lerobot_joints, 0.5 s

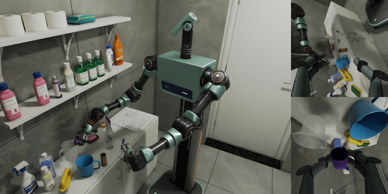R joints 5 28 81 21 -43 -79, 603 -457 208, 69 -13 -71, 21 98 2, 34, tips 0 -26 145, 12 25 146, -12 26 146. L joints 45 -9 44 -134 106 79, 546 -22 326, -37 -72 -59, 24 54 -81, 69, tips 0 44 145, 12 -42 147, -12 -42 147. Torso joints 880. Camera 1095 618 1135, -65 -59 -47, -67 74 0
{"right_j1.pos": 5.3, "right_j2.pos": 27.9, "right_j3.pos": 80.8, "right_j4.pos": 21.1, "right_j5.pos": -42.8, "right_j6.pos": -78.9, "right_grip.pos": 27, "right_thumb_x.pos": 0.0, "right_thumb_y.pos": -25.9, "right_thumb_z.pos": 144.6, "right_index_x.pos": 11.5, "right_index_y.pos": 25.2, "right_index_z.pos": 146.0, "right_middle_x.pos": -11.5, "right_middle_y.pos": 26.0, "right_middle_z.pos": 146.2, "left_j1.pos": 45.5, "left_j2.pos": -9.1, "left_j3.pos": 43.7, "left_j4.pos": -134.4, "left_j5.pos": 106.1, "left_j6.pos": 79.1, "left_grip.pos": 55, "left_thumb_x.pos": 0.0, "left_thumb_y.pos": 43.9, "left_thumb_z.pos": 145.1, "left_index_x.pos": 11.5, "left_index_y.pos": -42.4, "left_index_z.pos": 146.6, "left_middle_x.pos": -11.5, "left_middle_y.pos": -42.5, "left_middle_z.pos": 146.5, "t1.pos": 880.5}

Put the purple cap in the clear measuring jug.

{"right_j1.pos": 16.1, "right_j2.pos": 29.2, "right_j3.pos": 60.0, "right_j4.pos": 12.1, "right_j5.pos": -36.1, "right_j6.pos": -67.0, "right_grip.pos": 16, "right_thumb_x.pos": 0.0, "right_thumb_y.pos": 4.4, "right_thumb_z.pos": 131.8, "right_index_x.pos": 11.5, "right_index_y.pos": 2.2, "right_index_z.pos": 137.8, "right_middle_x.pos": -11.5, "right_middle_y.pos": 0.9, "right_middle_z.pos": 137.8, "left_j1.pos": 45.4, "left_j2.pos": -9.1, "left_j3.pos": 43.9, "left_j4.pos": -134.3, "left_j5.pos": 106.2, "left_j6.pos": 79.1, "left_grip.pos": 55, "left_thumb_x.pos": 0.0, "left_thumb_y.pos": 44.1, "left_thumb_z.pos": 145.1, "left_index_x.pos": 11.5, "left_index_y.pos": -42.8, "left_index_z.pos": 146.6, "left_middle_x.pos": -11.5, "left_middle_y.pos": -43.1, "left_middle_z.pos": 146.5, "t1.pos": 880.5}
